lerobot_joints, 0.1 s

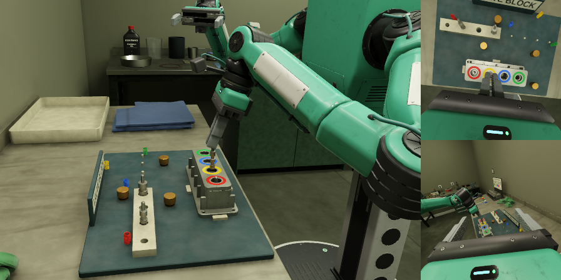R joints 45 49 -27 130 -86 45 -10, 496 -92 362, 32 94 -13, 95 -32 1, 110. L joints 56 54 -53 132 -118 101 64, 496 238 142, 34 0 -94, -2 -100 0, 6. Torso joints 610. Camera 624 942 424, -16 -92 -36, -99 16 3
{"right_j1.pos": 45.2, "right_j2.pos": 48.7, "right_j3.pos": -27.1, "right_j4.pos": 130.4, "right_j5.pos": -85.9, "right_j6.pos": 44.9, "right_j7.pos": -10.1, "right_grip.pos": 100, "left_j1.pos": 56.3, "left_j2.pos": 53.5, "left_j3.pos": -52.8, "left_j4.pos": 131.7, "left_j5.pos": -117.9, "left_j6.pos": 101.5, "left_j7.pos": 63.9, "left_grip.pos": 5, "t1.pos": 609.7}

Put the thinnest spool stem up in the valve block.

{"right_j1.pos": 45.2, "right_j2.pos": 48.7, "right_j3.pos": -27.1, "right_j4.pos": 130.3, "right_j5.pos": -85.9, "right_j6.pos": 44.8, "right_j7.pos": -10.1, "right_grip.pos": 100, "left_j1.pos": 54.8, "left_j2.pos": 53.9, "left_j3.pos": -53.6, "left_j4.pos": 131.6, "left_j5.pos": -119.7, "left_j6.pos": 100.0, "left_j7.pos": 63.7, "left_grip.pos": 0, "t1.pos": 609.7}
